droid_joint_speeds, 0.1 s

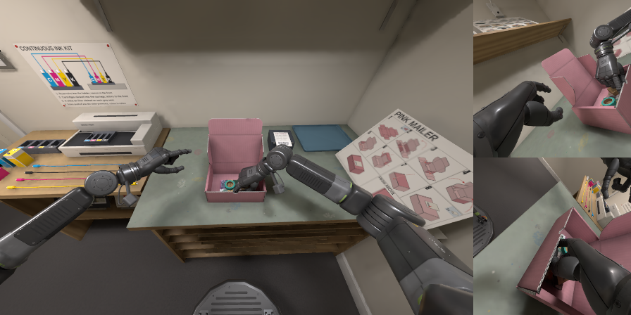R joints 57 30 -63 92 75 -68 -42, 469 -56 19, 12 -8 -99, 0 100 -8, 0, tips 32 78 94, 29 109 122, 5 40 64, -9 38 59, -22 37 54. L joints 22 62 -28 112 104 -19 -41, 495 204 152, 48 -47 -74, -52 52 -67, 17, tips 28 -43 122, 20 -109 123, 6 -41 68, -9 -38 60, -22 -37 55. Torso joints 282. Base. Head -1 42. Camera 97 -1 576, 72 -1 -70, -1 -100 0

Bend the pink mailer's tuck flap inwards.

[0.00, 0.00, 0.00, 0.00, 0.00, 0.00, 0.00, 1.00, 0.000, 0.000, 0.000, 0.000, -0.011, 0.007, 0.000, 0.000, 0.000, 0.000, 0.000, 0.000, 0.000, 0.000, 0.000, 0.00, 0.00, 0.00, 0.00, 0.00, 0.00, 0.00, 0.31, -0.036, 0.087, -0.023, -0.015, 0.002, -0.004, 0.000, 0.000, 0.000, 0.000, 0.000, 0.000, 0.010, 0.008, 0.004, 0.000, 0.000, 0.000, 0.00, 0.00, 0.00]
